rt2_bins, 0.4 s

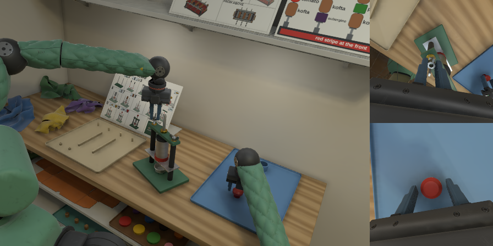R 577 -627 39, 34 -4 -94, -13 -99 0, 60. L 687 -246 249, 0 0 -100, 8 -100 0, 16. Base. Camera -399 -463 843, 87 7 -48, 14 -98 11

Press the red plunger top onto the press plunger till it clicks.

0 128 128 123 126 128 128 187 128 128 118 128 128 128 235 128 128 128
